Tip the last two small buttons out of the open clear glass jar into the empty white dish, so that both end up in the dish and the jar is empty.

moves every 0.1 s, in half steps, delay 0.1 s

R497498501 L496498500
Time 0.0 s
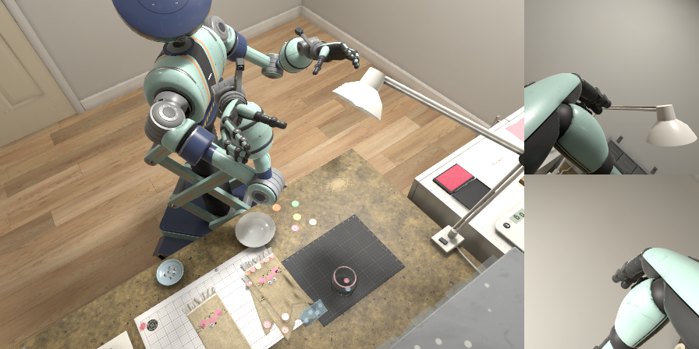C552 R490632371578502438441473424096t515488623i521606624m504606625r487607622e480716401 L539671476484495401409540512096t515512623i521394624m504394625r487393622e488740576

R496494500 L496494500
R496486500e494504504 L496486500e507482499
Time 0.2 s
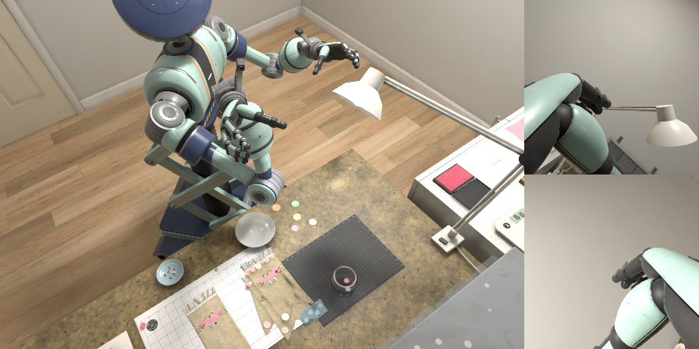C552 R490632371578502438441472424096t515488623i521606624m504606625r487607622e480716401 L539671476484495401409540513096t515512623i521394624m504394625r487393622e488740576

R497476501e492494503 L496476500e507472499
R496466503e492484503 L496466500e506460501
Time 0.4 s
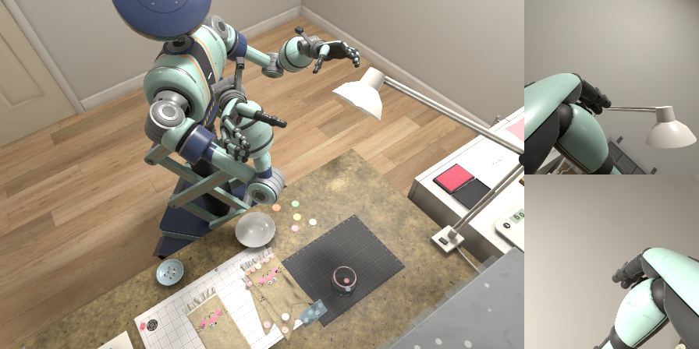C552 R491630371578502438441472424096t515488623i521606624m504606625r487607622e481714401 L539669476484495401409540513096t515512623i521394624m504394625r487393622e488739576

R495458502e494476504 L496458498e508454497
R496448500e498466504 L496448498e511450494
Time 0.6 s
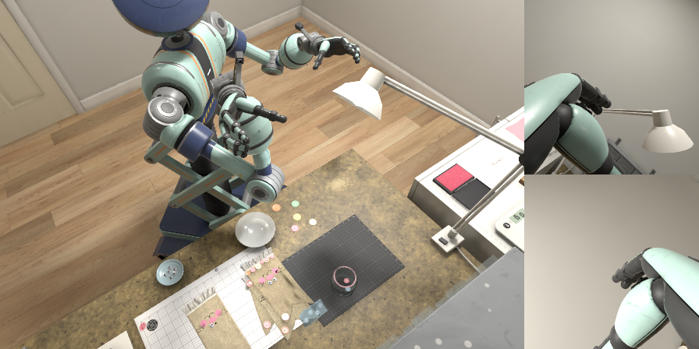C552 R490625371578502438441472424096t515488623i521606624m504606625r487607622e481708401 L539664476484495401409540513096t515512623i521394624m504394625r487393622e489733576

R496450500e498466504 L496450500e511450496
R497452501e496470503 L496452500e510452498
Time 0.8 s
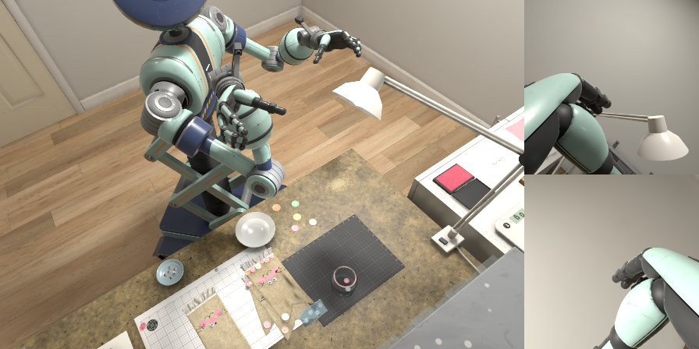C552 R490620371578502438441472424096t515488623i521606624m504606625r487607622e481703401 L539658476484495401409540513096t515512623i521394624m504394625r487393622e489728576

R496454503e494474504 L496456500e507452499
R495456502e492476503 L494456499e507452499
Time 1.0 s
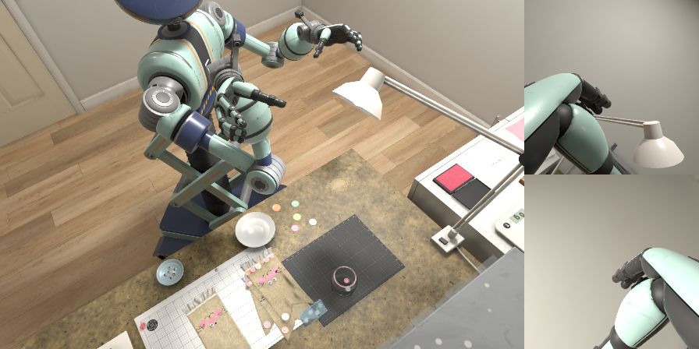C552 R491616371578502438441472424096t515488623i521606624m504606625r487607622e481700401 L539655476484495401409540513096t515512623i521394624m504394625r487393622e489726576

R496456500e494476504 L494456499e507452499
R496460500e492478503 L496460500e507454499
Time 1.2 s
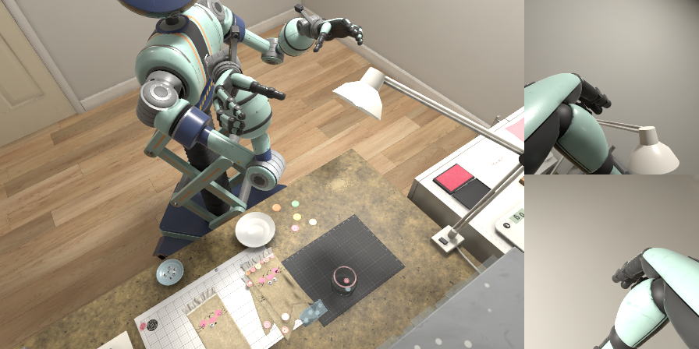C552 R490610371578502438441472424096t515488623i521606624m504606625r487607622e481693401 L539649476484495401409540513096t515512623i521394624m504394625r487393622e489719576

R496460500e492480503 L496460500e506454501
R496458500e492478503 L496460498e507454499
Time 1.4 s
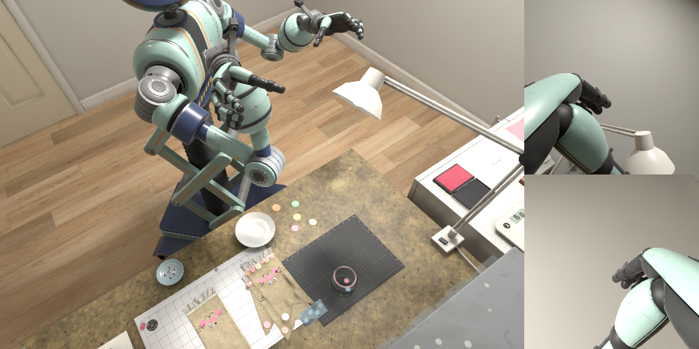C552 R490607371578502438441472424096t515488623i521606624m504606625r487607622e481691401 L539646476484495401409540513096t515512623i521394624m504394625r487393622e489717576

R495456502e494474504 L496456498e508452497
R495456502e494474504 L496456500e508452497
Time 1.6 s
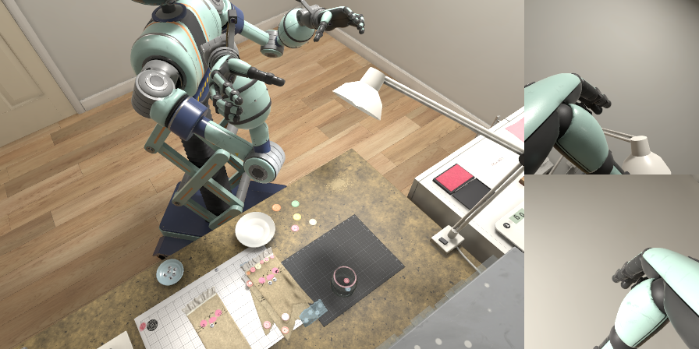C552 R490603371578502438441472424096t515488623i521606624m504606625r487607622e481687401 L539641476484495401409540513096t515512623i521394624m504394625r487393622e489713576

R497456501e494476504 L494456499e507452499
R497458501e491478505 L494460499e506452501
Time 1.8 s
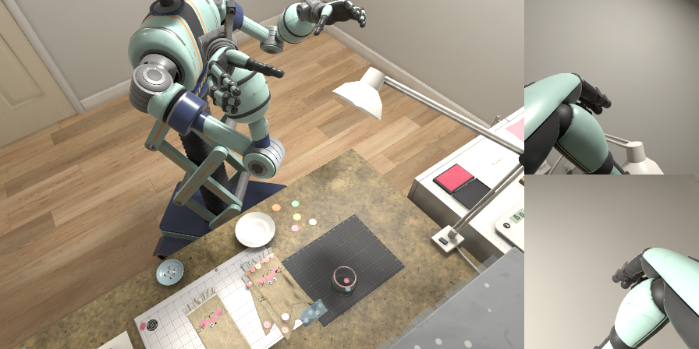C552 R490598371578502438441472424096t515488623i521606624m504606625r487607622e481682401 L539637476484495401409540513096t515512623i521394624m504394625r487393622e489708575

R496458500e491478505 L496458500e506452501
R495456502e494476504 L496456500e507452499
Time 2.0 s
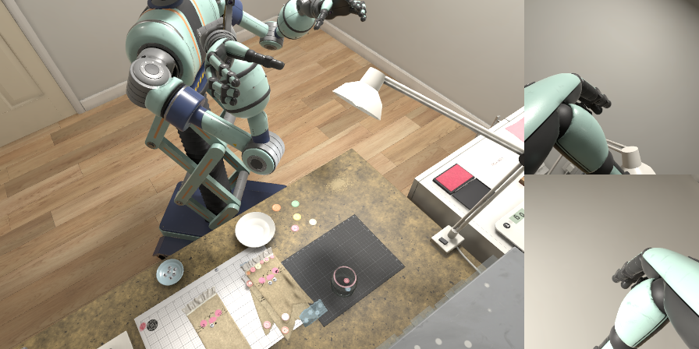C552 R491592371578502438441472424096t515488623i521606624m504606625r487607622e481675401 L539631476484495401409540513096t515512623i521394624m504394625r487393622e489701576

R495456502e494476504 L496456500e507452499
R496458500e491478505 L496458500e507452499
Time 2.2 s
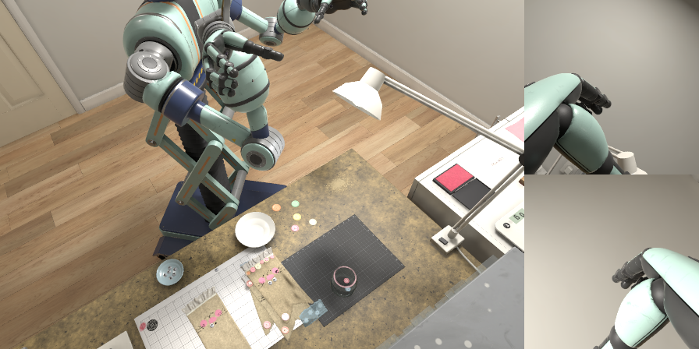C552 R490589371578502438441472424096t515488623i521606624m504606625r487607622e481673401 L539628476484495401409540513096t515512623i521394624m504394625r487393622e489699576

R496464500e487486505 L496464500e504454502
R496472500e485494504 L494472499e503458504
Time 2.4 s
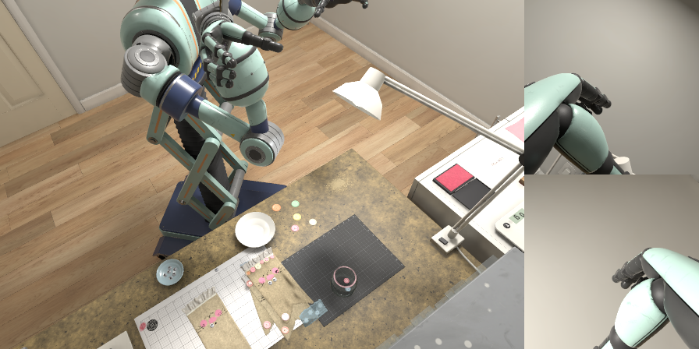C552 R491584371578502438441472424096t515488623i521606624m504606625r487607622e481667401 L539622476484495401409540513096t515512623i521394624m504394625r487393622e488692576

R495484502e488506503 L495486497e505472503
hold
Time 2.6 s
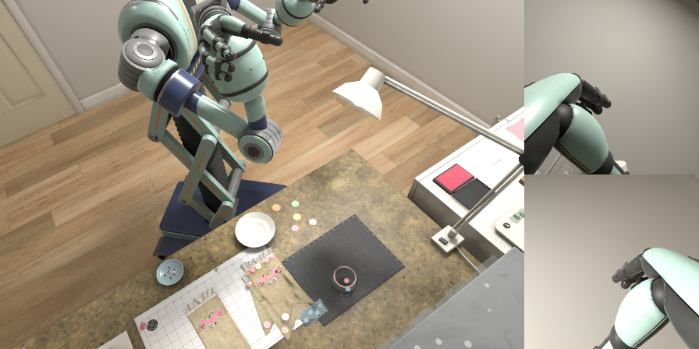C552 R490582371578502438441473424096t515488623i521606624m504606625r487607622e480666401 L539621476484495401409540513096t515512623i521394624m504394625r487393622e488690576

R497498501
hold
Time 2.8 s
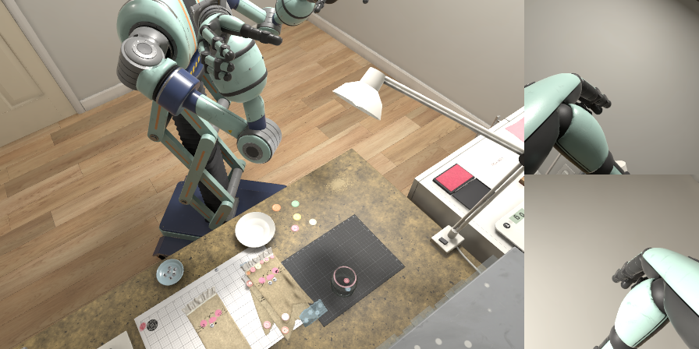C552 R490582371578502438441472424096t515488623i521606624m504606625r487607622e480666401 L539621476484495401409540513096t515512623i521394624m504394625r487393622e488690576

L496494500
hold
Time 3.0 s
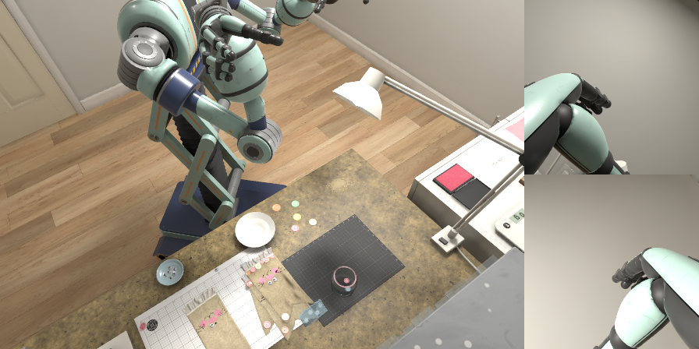C552 R491582371578502438441472424096t515488623i521606624m504606625r487607622e480666401 L539621476484495401409540513096t515512623i521394624m504394625r487393622e488690576

R496500498
R500508491502500501500
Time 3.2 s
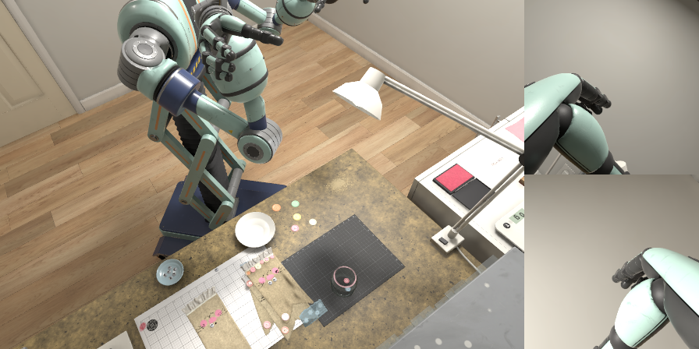C552 R491583371578502438441472424096t515488623i521606624m504606625r487607622e480666401 L539621476484495401409540513096t515512623i521394624m504394625r487393622e488690576

R510524478505500503500
R522544462508500506500
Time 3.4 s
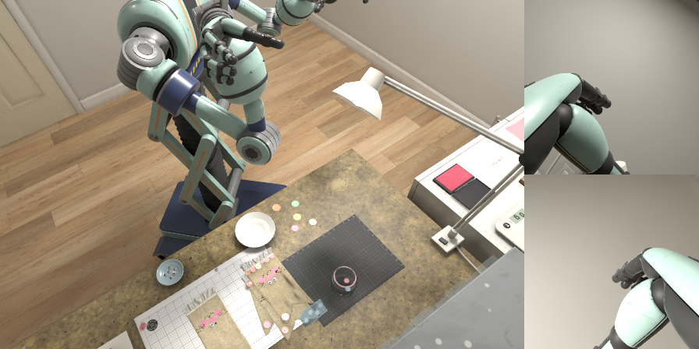C552 R491584369578503438441473424096t515488623i521606624m504606625r487607622e479667401 L539621476484495401409540513096t515512623i521394624m504394625r487393622e488690576

R527562451511500510500
R529576447513498510500
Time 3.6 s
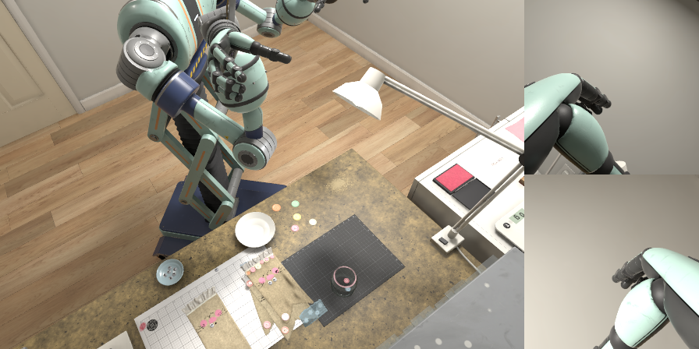C552 R495591365578507438442474423096t515488623i521606624m504606625r487607622e476672401 L539621476484495401409540513096t515512623i521394624m504394625r487393622e488690576

R528582449515498509500
R528586454515500509500
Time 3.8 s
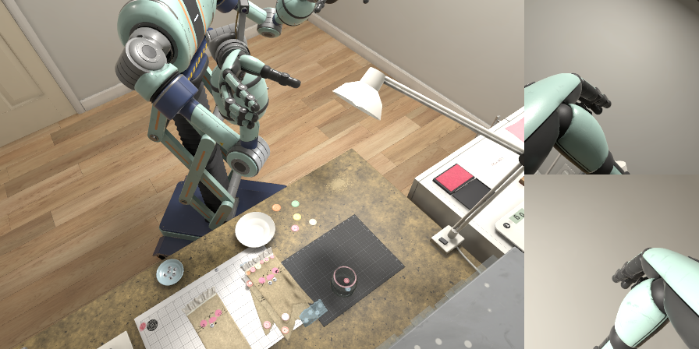C552 R499602357578515440444477421096t515488623i521606624m504606625r487607622e469682402 L539621476484495401409540513096t515512623i521394624m504394625r487393622e488690576

R528590458515500509500
R524590463513498510500
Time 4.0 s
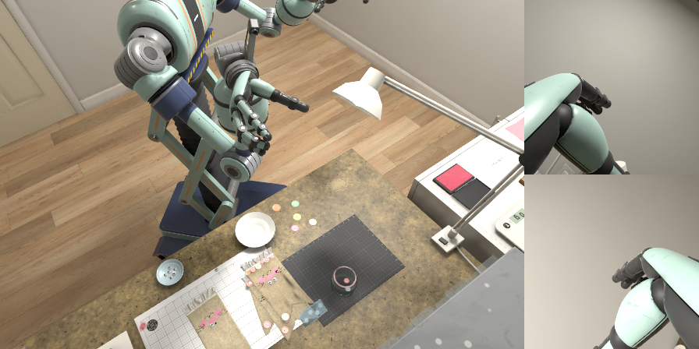C552 R502610354578520441444479420096t515488623i521606624m504606625r487607622e466685402 L539621476484495401409540513096t515512623i521394624m504394625r487393622e488690576

R522594466513498510500e447548510
R521598470515500509500e442542497
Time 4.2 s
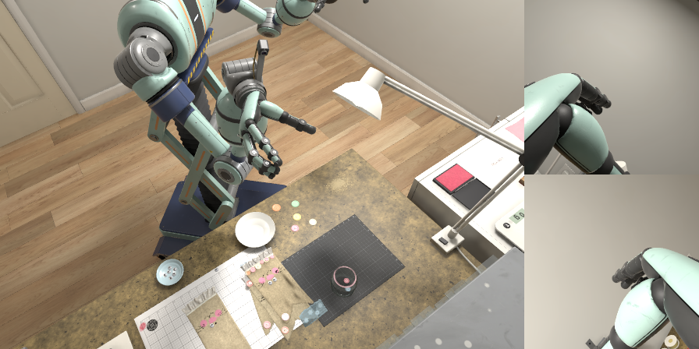C552 R505624349577527443446481418096t515488623i521606624m504606625r487607622e457694404 L539621476484495401409540513096t515512623i521394624m504394625r487393622e488690576

R517600473515500509500e445536501
R516600476513498510500
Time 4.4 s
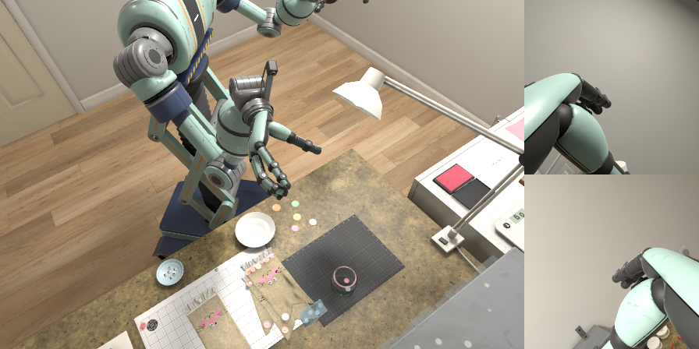C552 R508636346576533445447484417096t515488623i521606624m504606625r487607622e450699404 L539621476484495401409540513096t515512623i521394624m504394625r487393622e488690576

R513600482513498510500
R511602485514498509500
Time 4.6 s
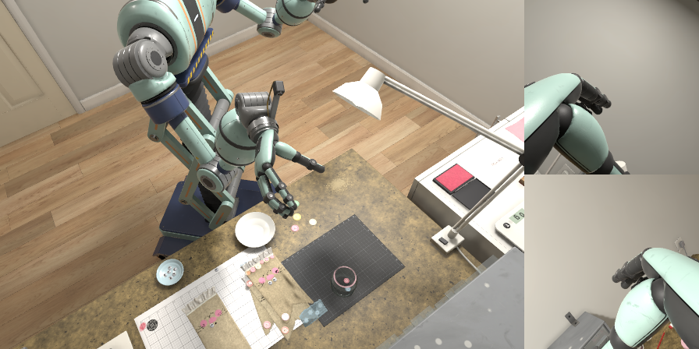C552 R509647344575539447448486416096t515488623i521606624m504606625r487607622e444703407 L539621476484495401409540513096t515512623i521394624m504394625r487393622e488690576

R511602490514498509500e458522509
R508604493514500509500e453516496
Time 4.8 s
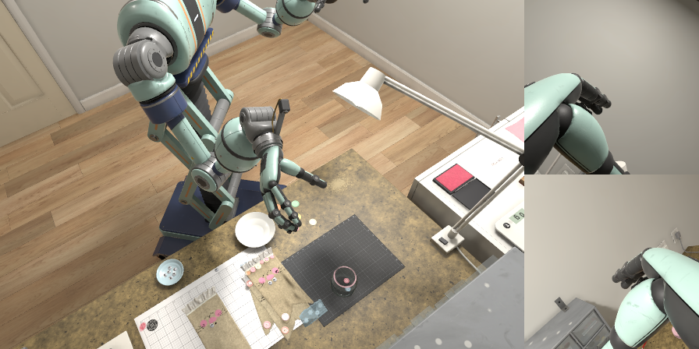C552 R511659343574544450449489415096t515488623i521606624m504606625r487607622e438706408 L539621476484495401409540513096t515512623i521394624m504394625r487393622e488690576

R504604495512500508500e462516506
R504604500511498510500
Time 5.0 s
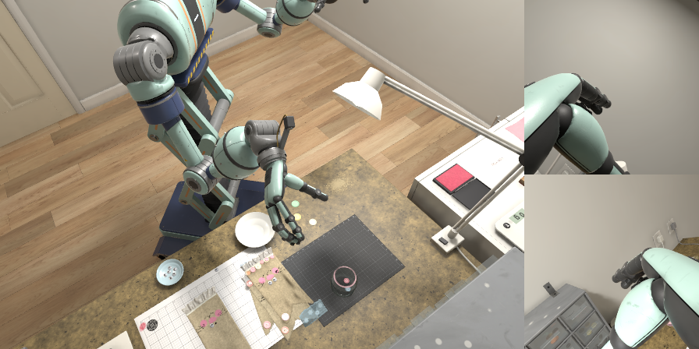C552 R511671342573549452449492414096t515488623i521606624m504606625r487607622e432708409 L539621476484495401409540513096t515512623i521394624m504394625r487393622e488690576

R505604504511498510500e474512512
R504604506512498508500e469506496
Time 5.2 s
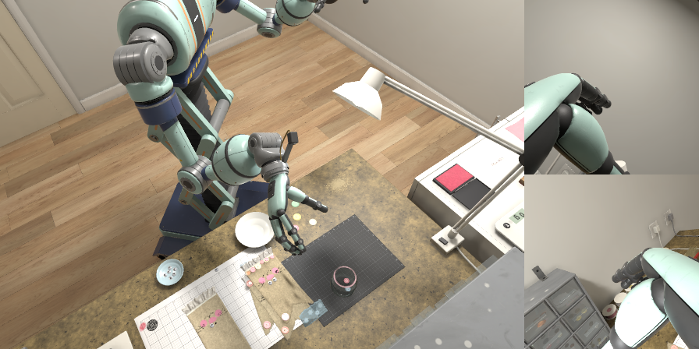C552 R512680342572552454450493414096t515488623i521606624m504606625r487607622e430709410 L539621476484495401409540513096t515512623i521394624m504394625r487393622e488690576

R499604506512498508500e472504498
R497604507512498508500e483504512
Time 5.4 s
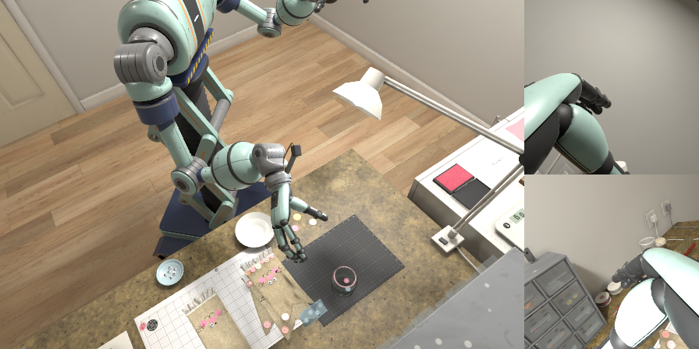C552 R512695343570557457450496413096t515488623i521606624m504606625r487607622e422711411 L539621476484495401409540513096t515512623i521394624m504394625r487393622e488690576

R497596512510500507500e494504517
R499582513508500506500e499502511
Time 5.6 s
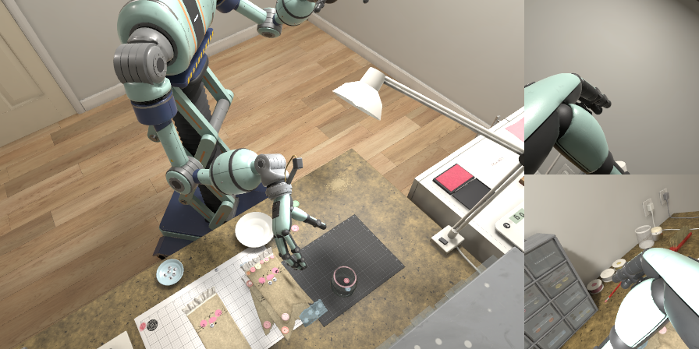C552 R512706344568561460450498413096t515488623i521606624m504606625r487607622e419712413 L539621476484495401409540513096t515512623i521394624m504394625r487393622e488690576

R498562510506498505500e502500496
R497540507505498503500e506498492
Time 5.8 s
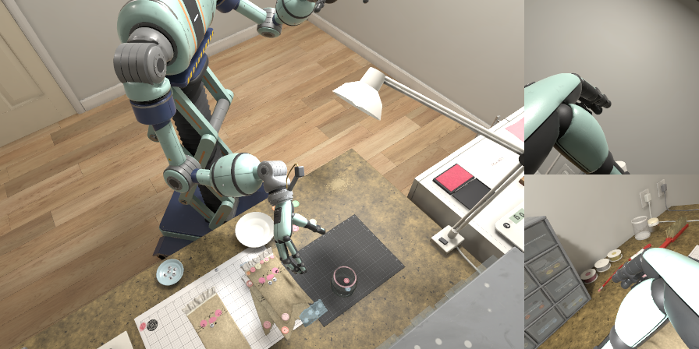C552 R512714346567563461451499413096t515488623i521606624m504606625r487607622e417712414 L539621476484495401409540513096t515512623i521394624m504394625r487393622e488690576

R496522503504500502500
hold
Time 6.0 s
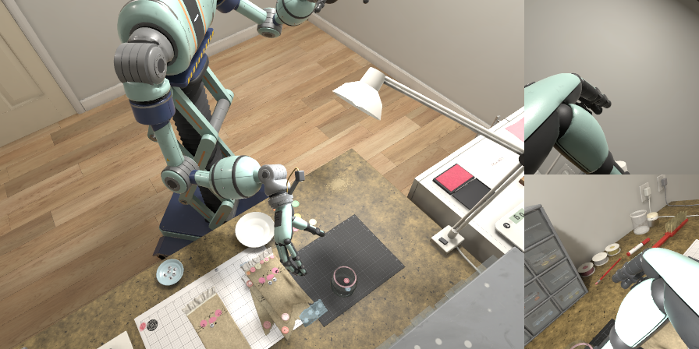C552 R512717346567564462451500413096t515488623i521606624m504606625r487607622e416712414 L539621476484495401409540513096t515512623i521394624m504394625r487393622e488690576

hold
hold
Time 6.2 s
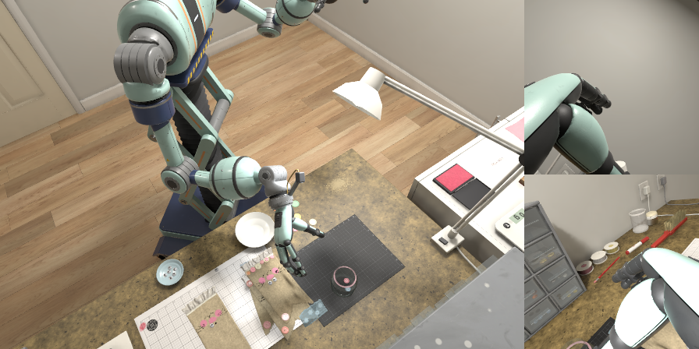C552 R512717346567564462451500413096t515488623i521606624m504606625r487607622e416712414 L539621476484495401409540513096t515512623i521394624m504394625r487393622e488690576

hold
R496498500
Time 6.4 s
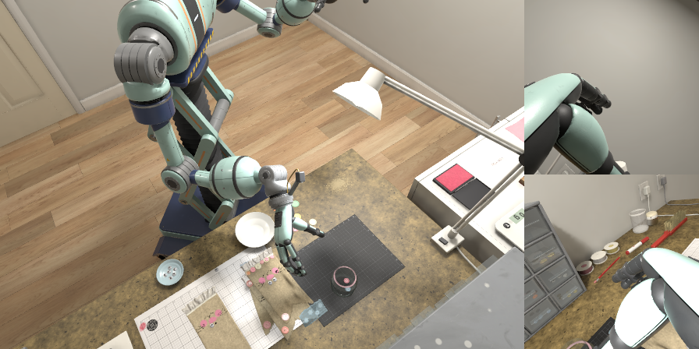C552 R512717346567564462451500413096t515488623i521606624m504606625r487607622e416712414 L539621476484495401409540513096t515512623i521394624m504394625r487393622e488690576

R494496499
hold
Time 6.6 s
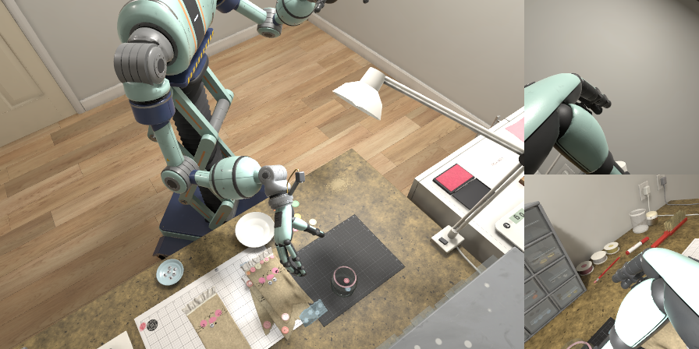C552 R511717346567564462451500413096t515488623i521606624m504606625r487607622e416712414 L539621476484495401409540513096t515512623i521394624m504394625r487393622e488690576

hold
hold
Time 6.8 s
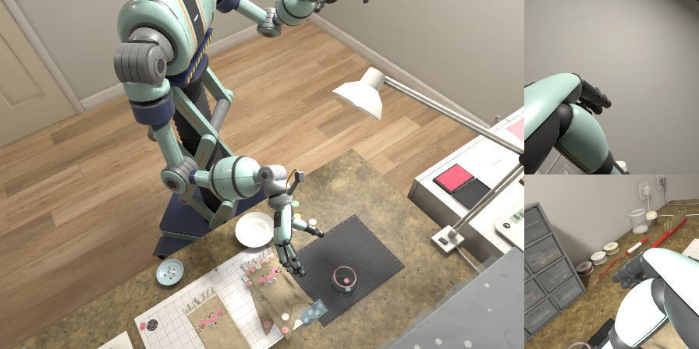C552 R511717346567564462451500413096t515488623i521606624m504606625r487607622e416712414 L539621476484495401409540513096t515512623i521394624m504394625r487393622e488690576

R502508501500498500500t500503501i500497501m500497500r500497500
R508520502500496500500t500505501i500495501m500495500r500495500
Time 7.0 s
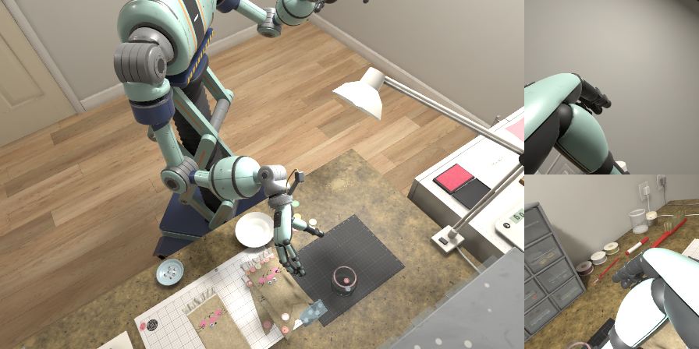C552 R511717346567564462451500413096t515488623i521606624m504606625r487607622e416712414 L539621476484495401409540513096t515512623i521394624m504394625r487393622e488690576

R518540500500494500500m500495500r500495500
R528554498500490500500t500504500i500496500m500495500r500495500
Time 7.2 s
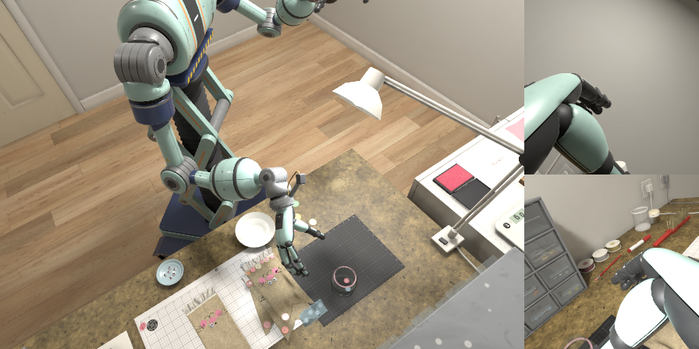C552 R513720346567564464453500412095t515492624i521601625m504603625r488603622e416712414 L539621476484495401409540513096t515512623i521394624m504394625r487393622e488690576

R536560495498488499500t500509502i500495501m500498500r500497500
R541564493499488497500t500502500i500499500m500499500r500499500
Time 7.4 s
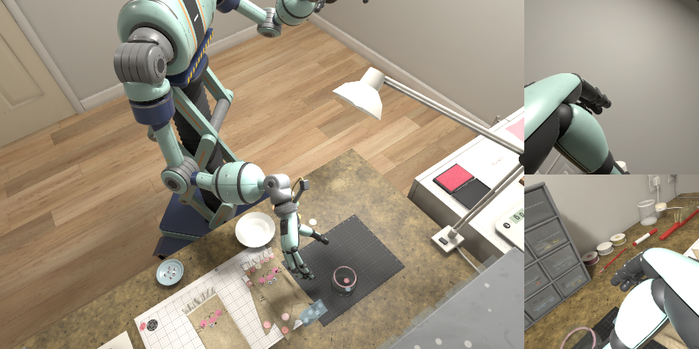C552 R518729345569564467457500410088t515496625i521598626m504600625r488599622e417712413 L539621476484495401409540513096t515512623i521394624m504394625r487393622e488690576

R542560491501490498500m500499500
R543556489500492500500
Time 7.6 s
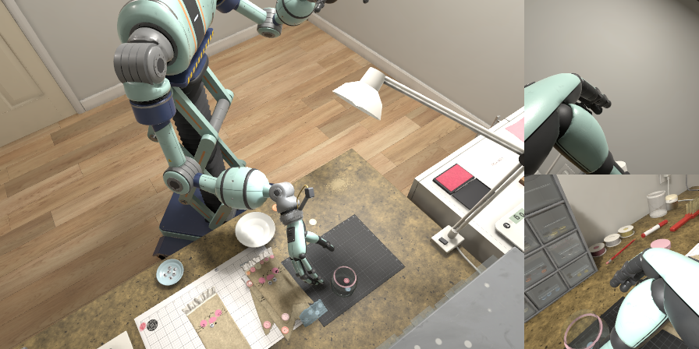C552 R521734344571564469460500408086t515498625i521598626m504599625r488599622e418712412 L539621476484495401409540513096t515512623i521394624m504394625r487393622e488690576

R541548488
R538540489
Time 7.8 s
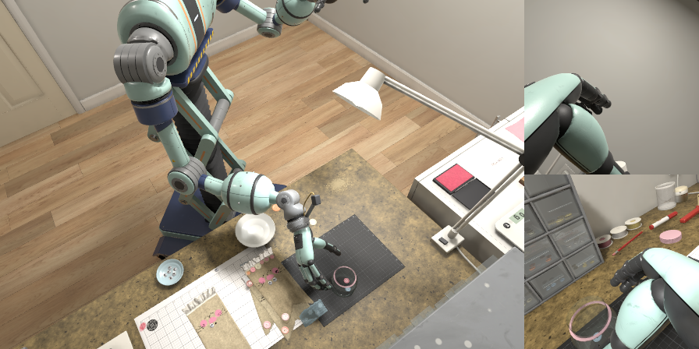C552 R527742343571564471462500408088t515496624i521599625m504599625r488599622e424710411 L539621476484495401409540513096t515512623i521394624m504394625r487393622e488690576

R534532489
R526524492
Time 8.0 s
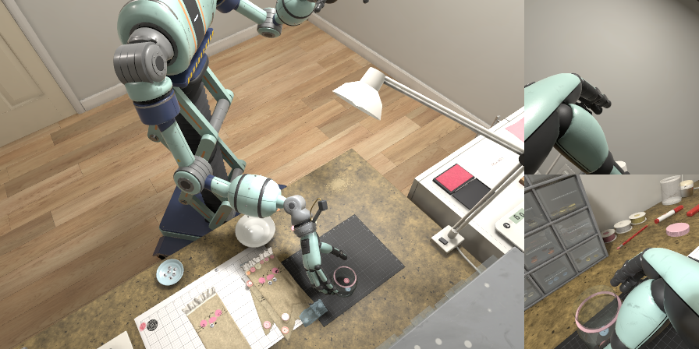C552 R531745342571564471462500408088t515496624i521599625m504599625r488599622e426710411 L539621476484495401409540513096t515512623i521394624m504394625r487393622e488690576

R516514494
R508506497
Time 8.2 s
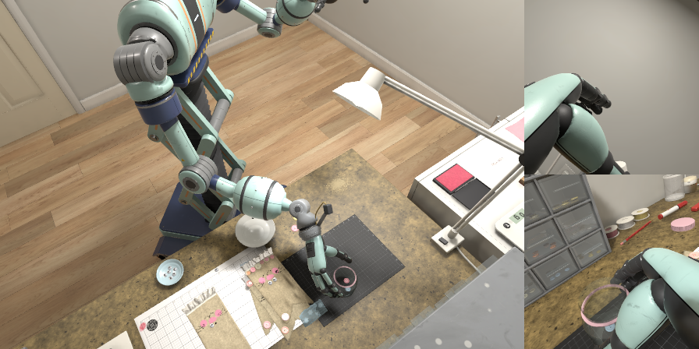C552 R534748340571564471462500408088t515496624i521599625m504599625r488599622e431708410 L539621476484495401409540513096t515512623i521394624m504394625r487393622e488690576

hold
R497498501
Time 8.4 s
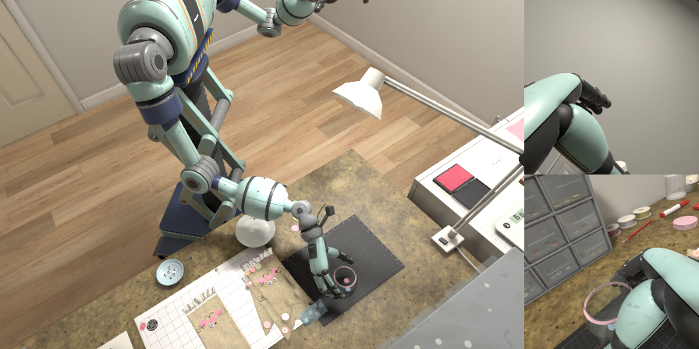C552 R534748340571564471462500408088t515496624i521599625m504599625r488599622e432708410 L539621476484495401409540513096t515512623i521394624m504394625r487393622e488690576

hold
hold
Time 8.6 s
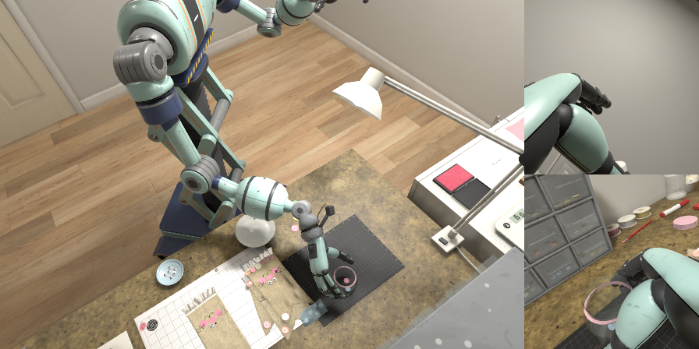C552 R534748340571564471462500408088t515496624i521599625m504599625r488599622e432708410 L539621476484495401409540513096t515512623i521394624m504394625r487393622e488690576

Rt500504500i500497500m500496500r500497500
Rt500506500i500495500m500495500r500495500
